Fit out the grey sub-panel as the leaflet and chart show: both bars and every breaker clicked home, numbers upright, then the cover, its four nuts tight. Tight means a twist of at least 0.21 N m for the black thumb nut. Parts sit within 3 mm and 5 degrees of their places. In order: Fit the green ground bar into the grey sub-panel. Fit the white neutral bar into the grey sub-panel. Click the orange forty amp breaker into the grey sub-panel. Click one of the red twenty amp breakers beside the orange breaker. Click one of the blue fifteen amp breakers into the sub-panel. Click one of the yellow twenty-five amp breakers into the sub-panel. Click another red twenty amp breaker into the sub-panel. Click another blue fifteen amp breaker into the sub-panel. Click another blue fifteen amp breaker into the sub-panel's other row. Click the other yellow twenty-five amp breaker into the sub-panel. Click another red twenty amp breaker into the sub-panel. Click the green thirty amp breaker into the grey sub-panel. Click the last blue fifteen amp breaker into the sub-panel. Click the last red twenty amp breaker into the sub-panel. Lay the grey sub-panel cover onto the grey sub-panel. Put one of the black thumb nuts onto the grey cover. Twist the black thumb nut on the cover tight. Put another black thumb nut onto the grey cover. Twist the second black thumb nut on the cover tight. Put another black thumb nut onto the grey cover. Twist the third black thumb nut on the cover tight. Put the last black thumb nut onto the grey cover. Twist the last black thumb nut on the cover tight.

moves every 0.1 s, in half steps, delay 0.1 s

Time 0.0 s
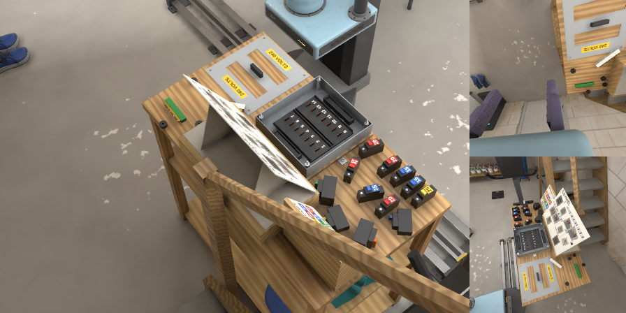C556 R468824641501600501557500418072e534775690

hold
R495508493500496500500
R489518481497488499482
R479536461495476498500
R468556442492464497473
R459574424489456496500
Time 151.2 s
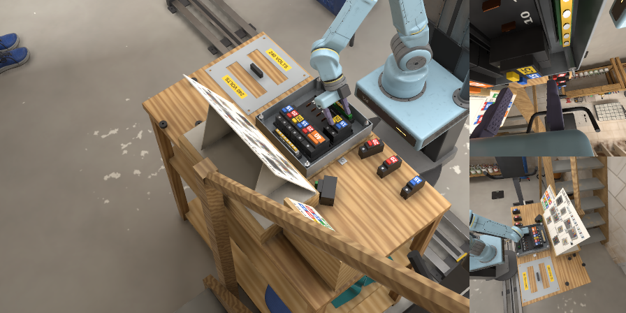C556 R568875533532582453584498554054e598777589

R553488466534512518500
R547502468531512517500
R545508469531510517500
R545516469531512517500
R544528470530512518500
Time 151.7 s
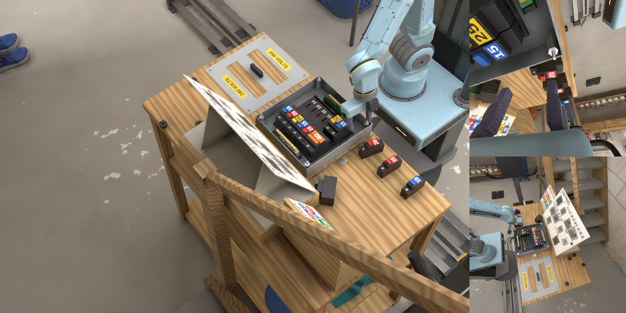C556 R582874524513597481589497545054e614774586

R542530471527510517500
R532524479520510515500
R522518486514508511500
R510510493
hold
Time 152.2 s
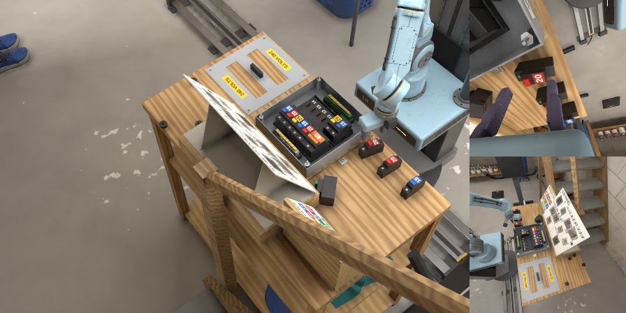C556 R590880518499600500593501537054e611775578

hold
hold
R501508497
R502518495500502500500
R502530490502504499500
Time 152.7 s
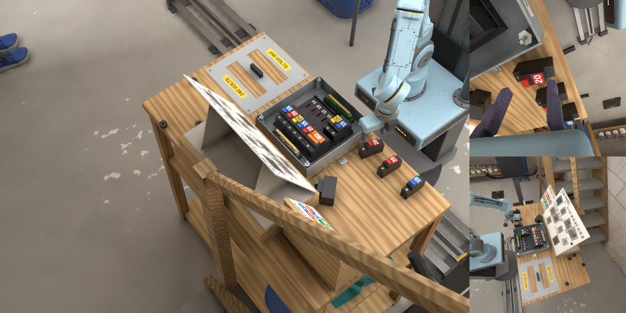C556 R591881518500600500593501537054e610776577

R500538491
R497536493500502500500
R496528495
R497516497
R497506497
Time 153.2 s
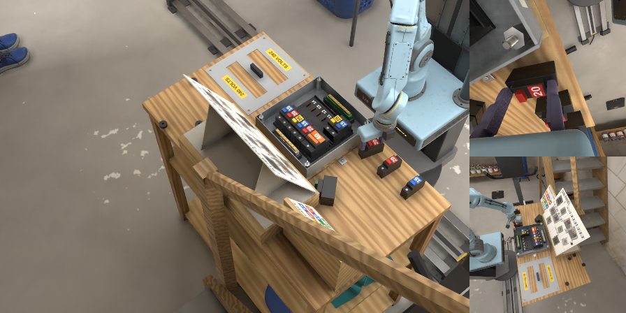C556 R590890516500600500594500535054e604778570

hold
hold
R500500500500500500460
R500500500500500500460
R500500500500500500460
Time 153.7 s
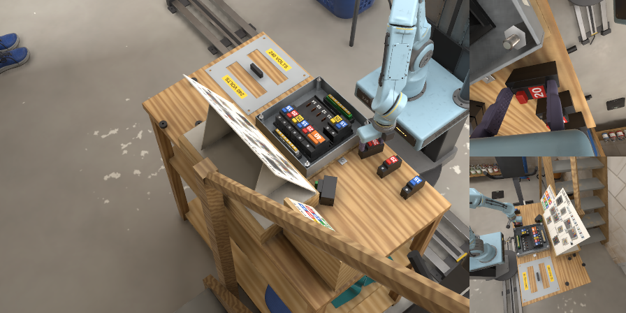C556 R590890516500600500594500535051e603779569

R500500500500500500460
R500500500500500500490
R500500500500500500490
R500500500500500500490
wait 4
R501486502
